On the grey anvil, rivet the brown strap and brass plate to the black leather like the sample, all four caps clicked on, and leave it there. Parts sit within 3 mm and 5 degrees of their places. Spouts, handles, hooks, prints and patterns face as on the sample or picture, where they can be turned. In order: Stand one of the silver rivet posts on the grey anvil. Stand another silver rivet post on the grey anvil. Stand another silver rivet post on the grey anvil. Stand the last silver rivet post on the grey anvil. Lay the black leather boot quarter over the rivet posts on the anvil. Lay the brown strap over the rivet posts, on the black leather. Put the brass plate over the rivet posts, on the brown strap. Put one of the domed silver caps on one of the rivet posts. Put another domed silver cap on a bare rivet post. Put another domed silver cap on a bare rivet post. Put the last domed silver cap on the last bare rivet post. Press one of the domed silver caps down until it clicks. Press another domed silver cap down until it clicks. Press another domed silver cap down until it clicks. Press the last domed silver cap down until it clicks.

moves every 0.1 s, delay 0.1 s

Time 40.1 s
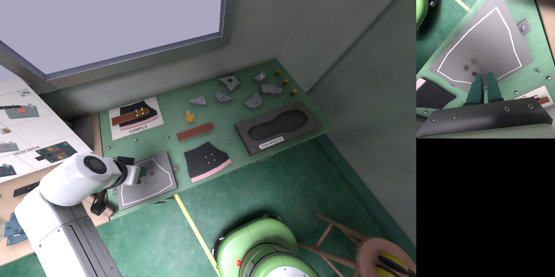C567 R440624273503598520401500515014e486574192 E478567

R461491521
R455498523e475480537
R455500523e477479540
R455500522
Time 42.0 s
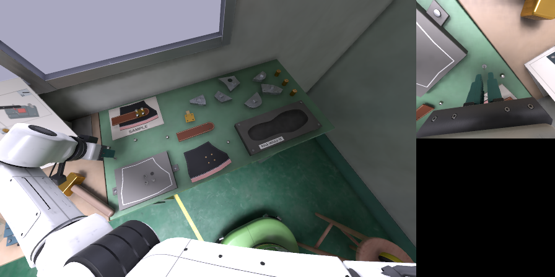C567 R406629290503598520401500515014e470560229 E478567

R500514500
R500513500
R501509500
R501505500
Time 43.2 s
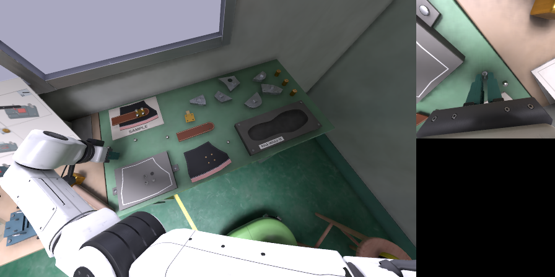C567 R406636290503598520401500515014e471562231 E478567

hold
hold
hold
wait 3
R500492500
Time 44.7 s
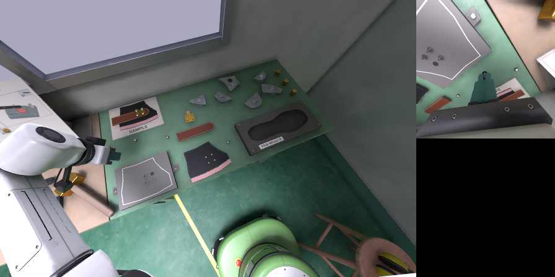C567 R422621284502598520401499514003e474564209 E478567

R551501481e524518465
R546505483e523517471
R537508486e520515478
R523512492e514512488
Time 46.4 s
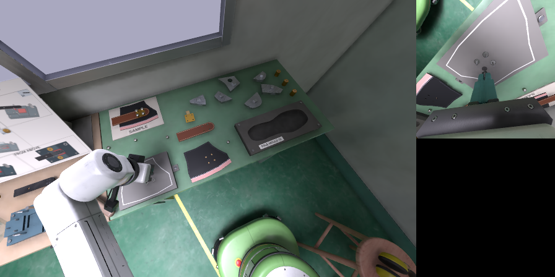C567 R448628274503598520401500515003e488576191 E478567

R500508500
R500505500
R500503500
R500502500
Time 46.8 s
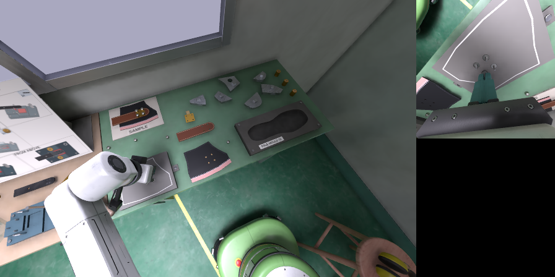C567 R448630274503598520401500515003e489577191 E478567

R500502500
hold
hold
R500501500500500500511
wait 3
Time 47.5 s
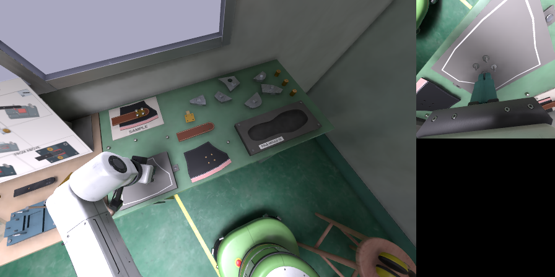C567 R448631274503598520401500515003e489578191 E478567

hold
hold
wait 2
R501492500500500500526
R502484500500499500500
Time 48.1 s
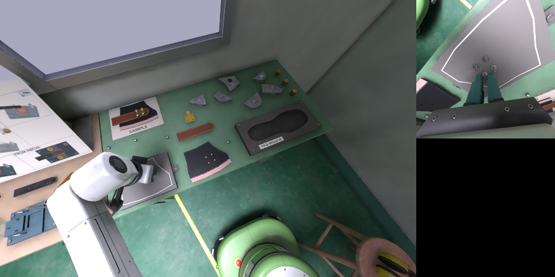C567 R448631274503598520401500515014e489578191 E478567

R507476504498497500500
R514474509495495499500
R523481516492492499500
R530492520489490499500
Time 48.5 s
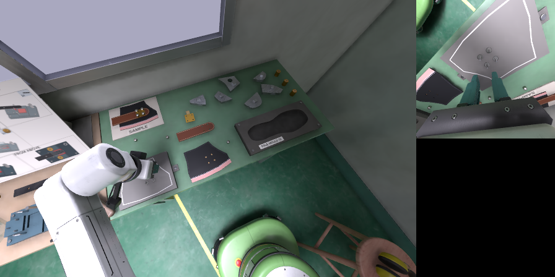C567 R451623276503598518401501511033e486575192 E478567

R534499522487488498500e484496530
R535500523487488498500e481490533
R535500523488487498500e478483535
R535499523488487498500e477478538
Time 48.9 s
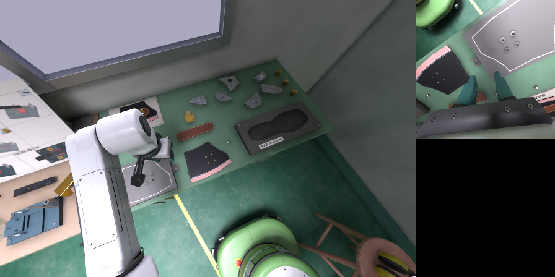C567 R464621284503600501400503494040e480572204 E478567

R535499523488487498500e479477542
R536499523488488498500e483477546
R535500523488488498500e486478548
R533501521488488498500e491481548
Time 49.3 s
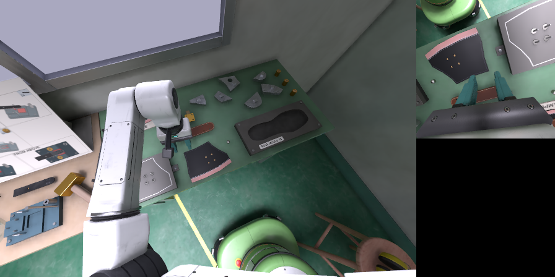C567 R479621294507599484403503476040e471563221 E478567

R526506517491490499500e497491538
R518511511494493499500e500496526
R509515506e500497515
R504514503e500498507
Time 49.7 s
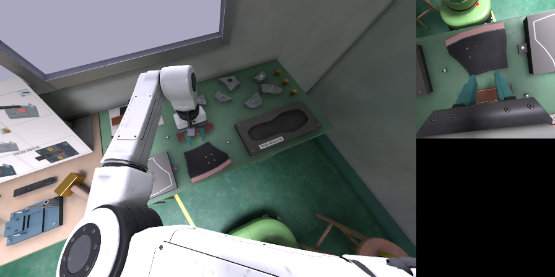C567 R490623301511595472407500462040e469558237 E478567

R501510500500500500500
hold
R500500500
hold
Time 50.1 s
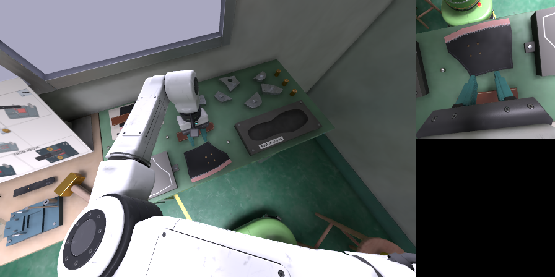C567 R491627302512595471408500461040e469557239 E478567

hold
R500506499
R499512499
R499516499
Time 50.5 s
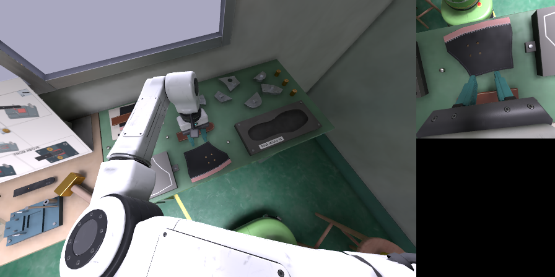C567 R491630302512595471408500461040e470559238 E478567

R500516498
R504511492
R506505486
R507501482
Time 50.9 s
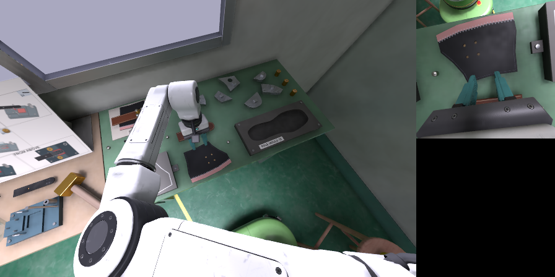C567 R492635299512595471408500461040e471562236 E478567

R507500482
R507500481
R507499481e499498484
R507497483
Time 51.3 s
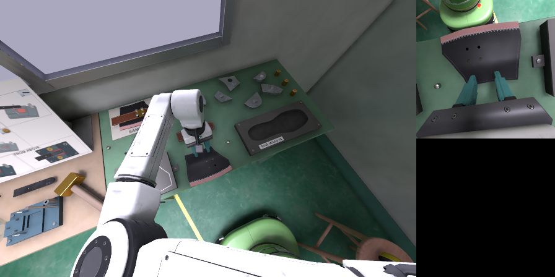C567 R494634292512595472408500461040e471562230 E478567

R506494486500500500500
R505488489502499501500
R504485490504499502500
R506489485509498504500
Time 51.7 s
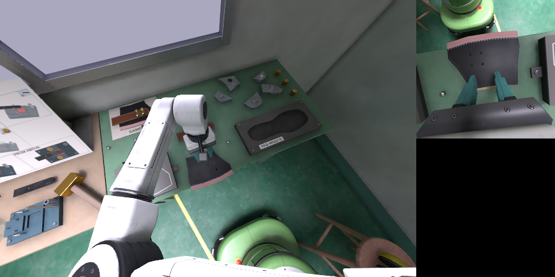C567 R497630286511596475408500461040e470560222 E478567

R508494480513497506500
R509495476515496507500
R509495476515496508500
R510495476515496507500
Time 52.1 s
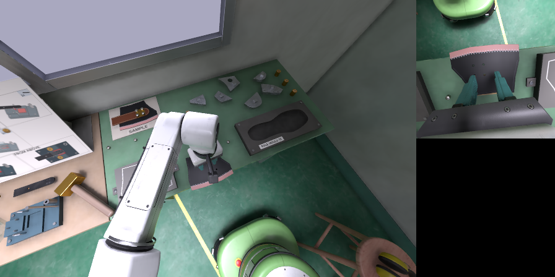C567 R500628278503600492410499457040e472560207 E478567

R509495477514496507500
R507496483511497505500
R505497489507499503500
hold
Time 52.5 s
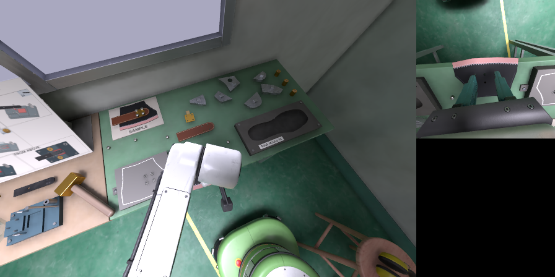C567 R503626270494599511412500452040e481560187 E478567

R500499498
R500500500500500500500
hold
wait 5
R500500499502499499476
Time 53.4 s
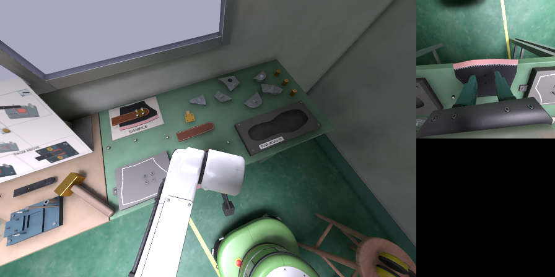C567 R503626269493599512412500452040e482560184 E478567

R500502497504498496500
R501504495507498493500e516497474
R502505494510497490500
R502505494513497489500
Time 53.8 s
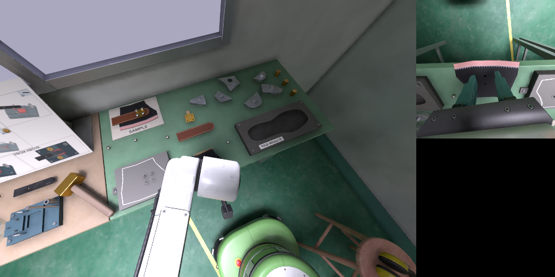C567 R504627268498598517413507451040e486559178 E478567

R502505493514497488500
R502505493514496488500
R501505493513496488500
R501504493513496488500
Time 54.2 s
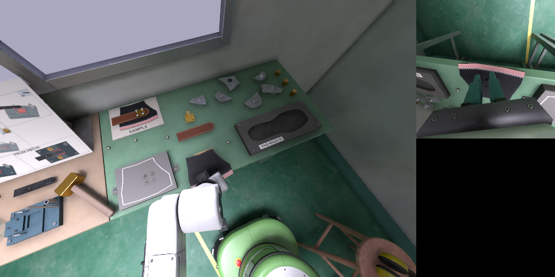C567 R505630265515591538420534450016e502559161 E478567

R501504493513496488500
R502504493513496488500
R501504493513497488500
R501504493514497488500
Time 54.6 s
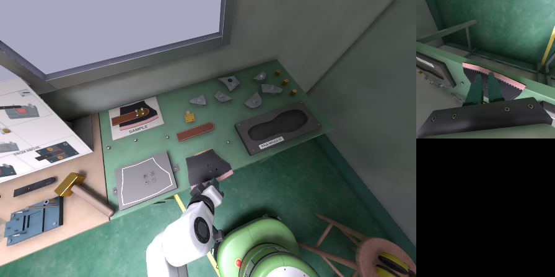C567 R505631262527579555431556454016e516564154 E478567

R501504493514496488500
R501504492513496488500
R500503492513497488500
R500503493513497488500
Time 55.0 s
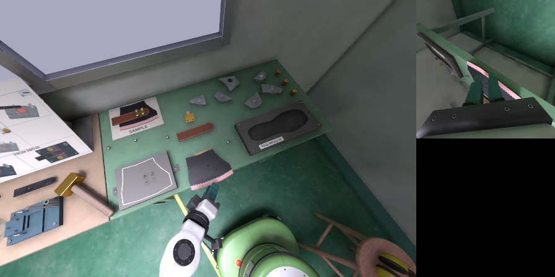C567 R505633259535564569443573462016e527571153 E478567

R500502493513496488500
R500502493513496488500
R500503493514497488500
R499504495514497488500
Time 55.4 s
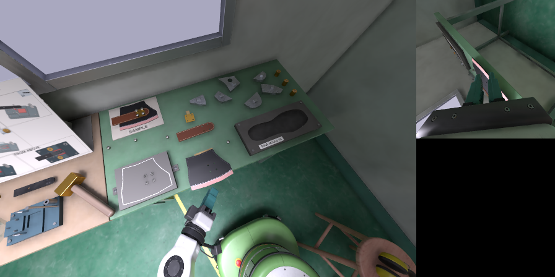C567 R505634256541540582460589477016e539582157 E478567

R499504497513496488500
R499504499512496488500
R498505500513497488500
R497506503513497488500
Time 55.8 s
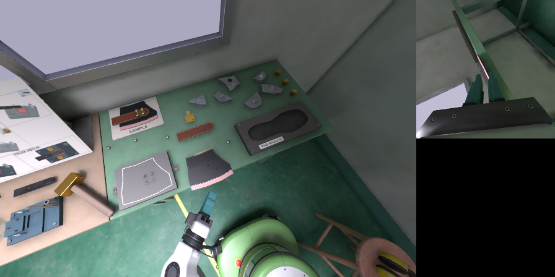C567 R504636255541516590478597493016e543590164 E478567

R497506505512496488500e499518519
R498505506511497490500
R498503506509498492500
R497501510
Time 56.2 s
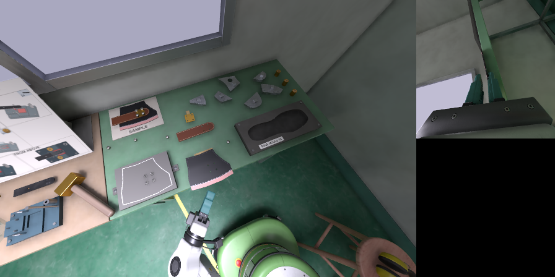C567 R503638256538496592492599508016e543595170 E478567

R495500512
R495499513
R496499512
R497499508
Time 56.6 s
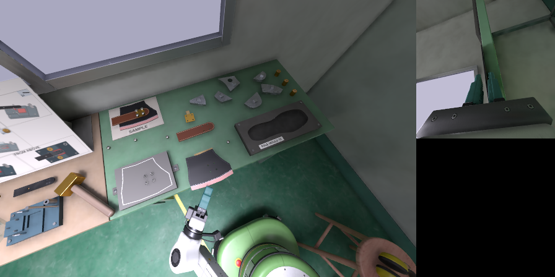C567 R502638261537490592495599512016e541598174 E478567

hold
hold
hold
R501499499500500500484
hold
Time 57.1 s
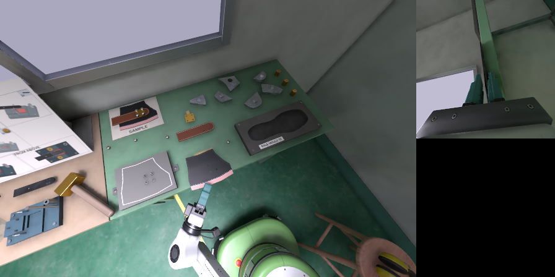C567 R501638263537491592495599512016e540599175 E478567

R500500500
hold
hold
hold
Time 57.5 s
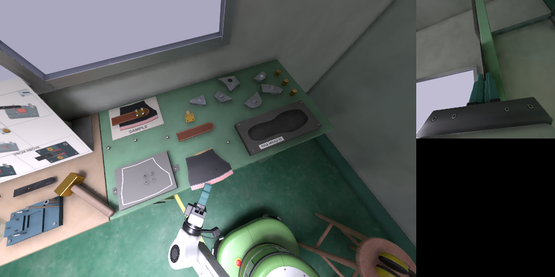C567 R501638263537490592495599512003e540599175 E478567

hold
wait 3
R500493500498499499500
R499484500496499498500
R496471499493499497500
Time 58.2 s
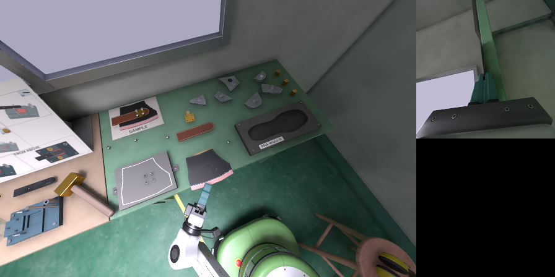C567 R501637263537491593496599511003e541598174 E478567

R490463498490499496500e496477474
R474470495e482481483
R458483492e470491499
R448494491500500500500e468504515
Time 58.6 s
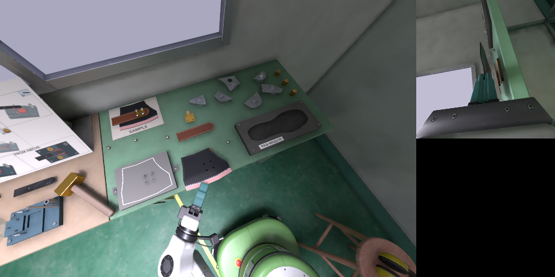C567 R496625262535500594500600500003e539591166 E478567

R447498490
R447500490e464503522
R446500490e462501524
R446501490e461501529
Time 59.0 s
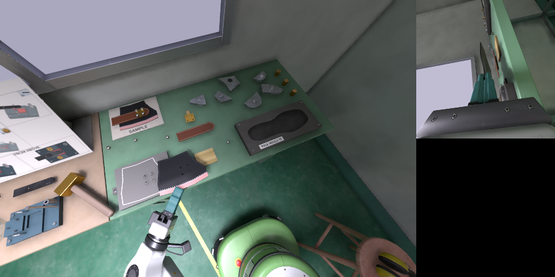C567 R471623257536500593500600500003e520592175 E478567

R447501490e457495529
R450501491e456490531
R454502492500499500500e457489534
R468506494
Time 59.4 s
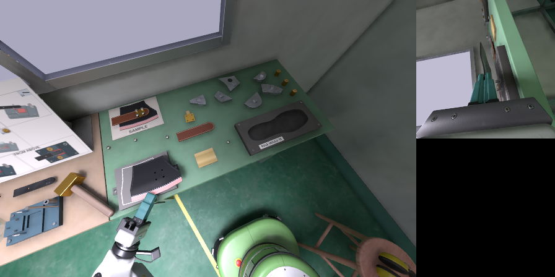C567 R450623253536500593500600500003e501588188 E478567

R484508497
R494506499
hold
R500501499
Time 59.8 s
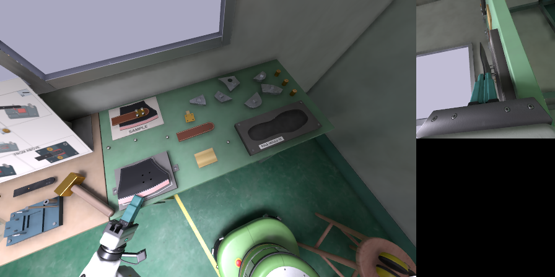C567 R443626252535500594500600500003e496587194 E478567

hold
hold
hold
R501501501
R501503501499500500500
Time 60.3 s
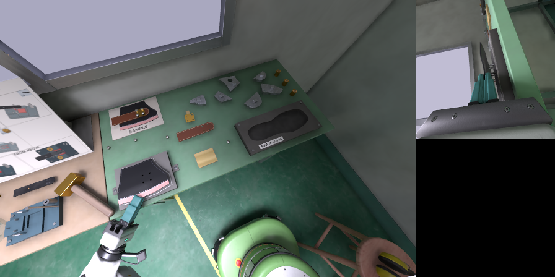C567 R443626252535500594500600500003e496587194 E478567

R500504500498500499500
R500503500497500498500
R500503500496500498500
R500502500495500498500
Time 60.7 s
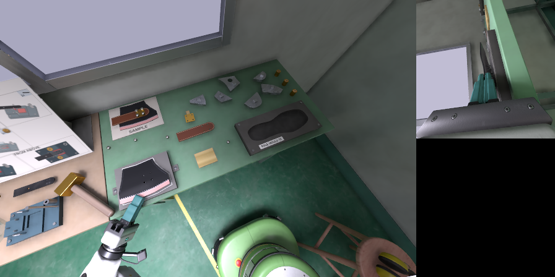C567 R443628252535503594502600497003e496587195 E478567

R500502500494500498500
R500502500493500498500
R500502500493500497500
R500501500493500497500
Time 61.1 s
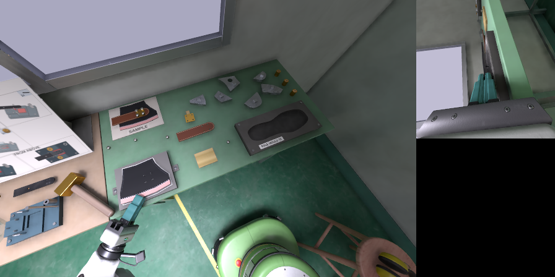C567 R443629252535510593505599487003e497586192 E478567

hold
hold
R500500500
hold
hold
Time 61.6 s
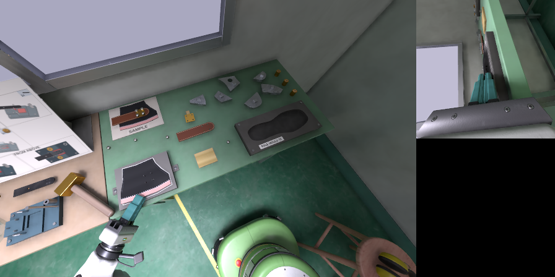C567 R443629252536514592507598483003e497585190 E478567

R500499500499500500510
R500498500499500500505
R500498500500500500500
hold
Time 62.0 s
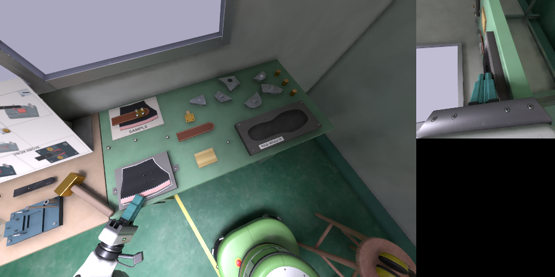C567 R443629252536514592507598482003e497585189 E478567

hold
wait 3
R502500495
R504500490
R506499488
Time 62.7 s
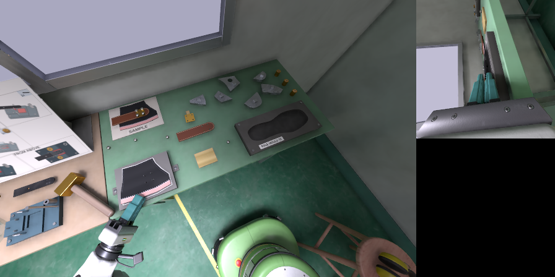C567 R443629251536514592507598482006e498585188 E478567

R505499489
R503500493
R501500497
hold
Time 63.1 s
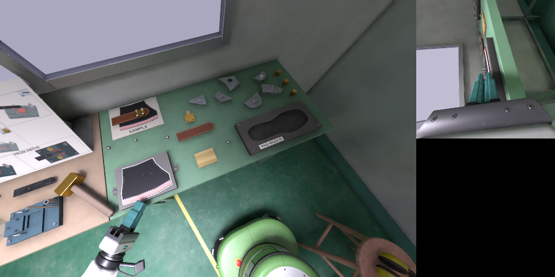C567 R445629247535514592507598482006e499585187 E478567

hold
R500496500498499500540
R500490500495498500540e506493483
R500484501490497500540e511488472
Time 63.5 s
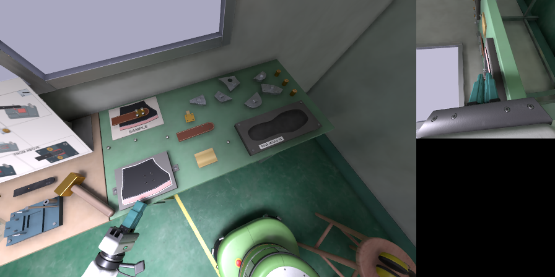C567 R445627247534517592507598479006e501584183 E478567

R501480503486495501540e514485467
R505480509483494501540
R510483516483494501500
R517491525483494501500
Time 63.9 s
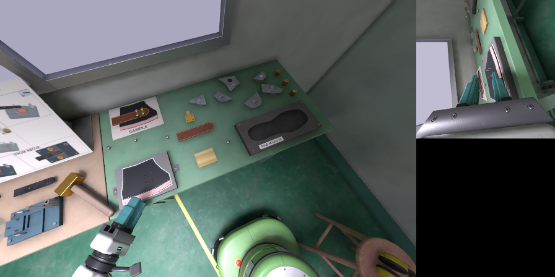C567 R447619251527538588508590458040e507578171 E478567

R522497532483494501500
R524501536483494501500e499484487
R525502537484494501500e489479491
R526502537484494501500
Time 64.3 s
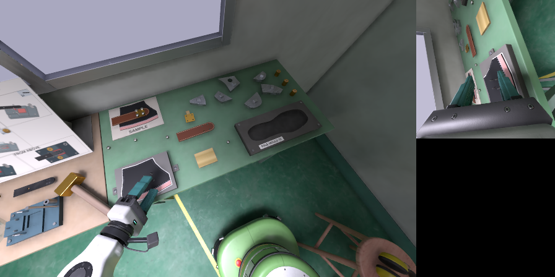C567 R455619263520557580511579440053e508574166 E478567

R526502537483494501500
R525502537483494501500
R525502536483494501500
R526502536483494500500
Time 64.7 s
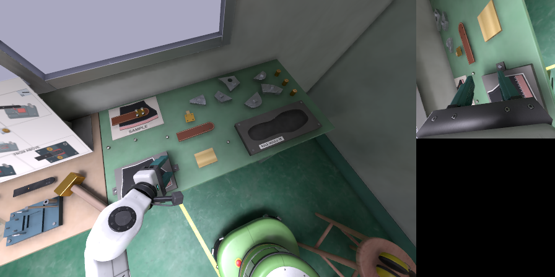C567 R466620279512575565515563424053e497561167 E478567

R526502536483493500500
R526501536483493501500
R526500536483493501500e458471566
R525500536483493501500
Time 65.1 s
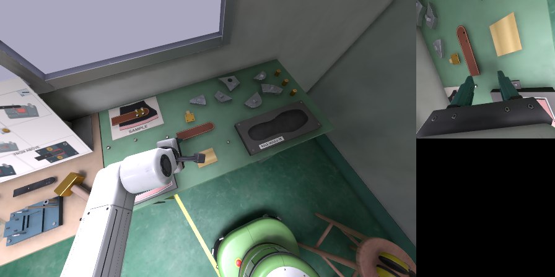C567 R477621294506589546522543413053e476546185 E478567

R525501536482493501500
R526501535482494500500
R526500535483494500500
R526500534483494501500e496493578
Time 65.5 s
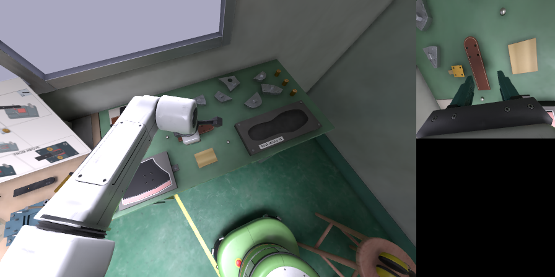C567 R487621309502597522530521407053e465540216 E478567

R525502533484494501500e503495576
R519508525487495501500
R513514516492497501500
R507516508496499500500
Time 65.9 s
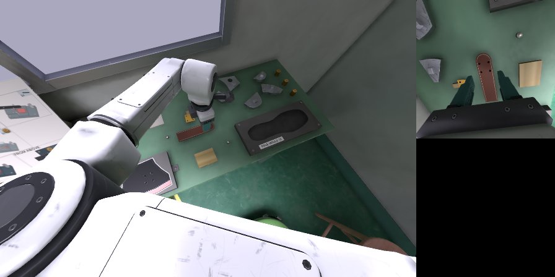C567 R496624321500600502537502407053e465539245 E478567

R503516504
R501510501
hold
hold
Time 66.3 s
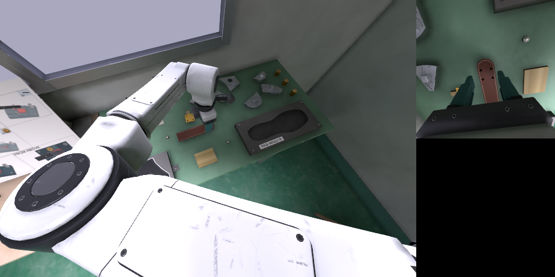C567 R498629322500600499537499407053e467543251 E478567

hold
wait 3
R500504499
R500509498
R500512497
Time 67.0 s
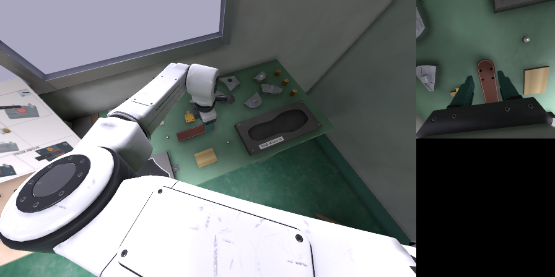C567 R498631322500600500537500407053e467544250 E478567

R500512498
R500511499
R500509500
R500505500e500499501
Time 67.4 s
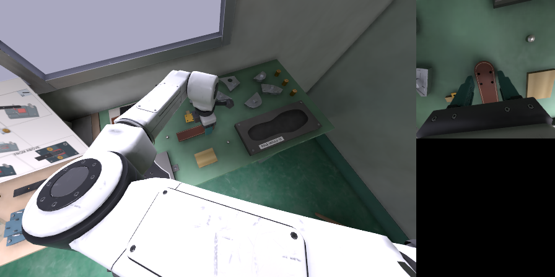C567 R498635321500600500537500407053e468546250 E478567

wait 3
R500499500500500500488
hold
hold
R500500499
